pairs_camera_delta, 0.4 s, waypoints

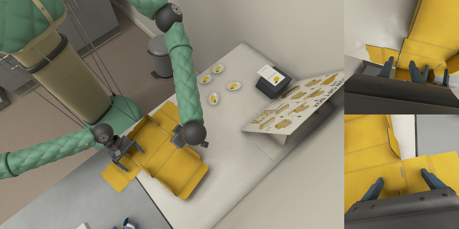R -180 216 971, 53 66 54, -63 73 -28, 101. L 23 95 917, -26 14 96, -63 73 -27, 42. Base. Camera 967, -10 -42 -90

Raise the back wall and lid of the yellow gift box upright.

R: position x=-2 y=+4 z=+9 rotation rx=-0.8 ry=+0.8 rz=-0.5 | L: position x=+61 y=+57 z=-1 rotation rx=-0.8 ry=+0.8 rz=-0.3 | base forward=+0 left=+0 turn_left=+0.0
